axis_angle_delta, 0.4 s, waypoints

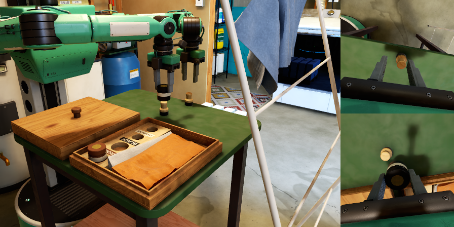R 610 70 121, 1 0 -100, 100 0 1, 47. L 581 274 104, -1 1 -100, 100 1 -1, 43. Base. Camera 1243 -689 435, -58 72 -39, 78 62 -1

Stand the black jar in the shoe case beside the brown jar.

right position: 3.1 -14.1 0.0; rotation: -0.92 0.38 -0.04 0.2; gripper: 3.8
left position: 0.1 -13.8 -1.0; rotation: -0.49 -0.77 -0.40 0.1
base: 0.0 0.0 0.0
